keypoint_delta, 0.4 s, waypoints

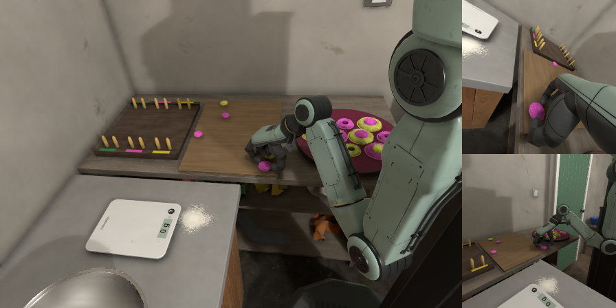R 58 622 651, 0 100 0, -79 0 62, 21, tips 22 28 129, 23 84 131, 8 53 77, -13 50 69. Base. Camera 642, -5 66 75, 100 8 0

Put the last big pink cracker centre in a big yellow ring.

R513471506487500509512500492t501505498i501494498m500501499r499503498 B500500500
